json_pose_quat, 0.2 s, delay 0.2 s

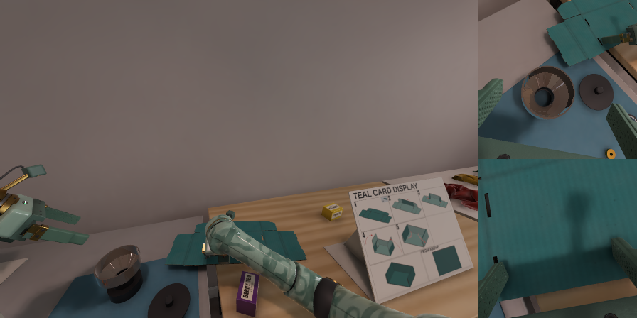R 574 -234 18, 42 -24 -88, -50 -87 0, 110. L 665 122 229, 15 -64 -76, -94 -33 9, 110. Base. Head -32 19. Camera 190 -49 513, 80 -50 -32, -53 -85 0
{"right": {"position": [0.574, -0.234, 0.018], "rotation": [0.064, 0.936, -0.249, 0.239], "gripper": 0.110}, "left": {"position": [0.665, 0.122, 0.229], "rotation": [0.234, 0.772, -0.530, 0.260], "gripper": 0.110}, "base": [0.000, 0.000, 0.000], "head": [-0.557, 0.326]}

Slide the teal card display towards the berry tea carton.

{"right": {"position": [0.571, -0.228, 0.016], "rotation": [0.064, 0.936, -0.256, 0.234]}, "left": {"position": [0.666, 0.122, 0.229]}}
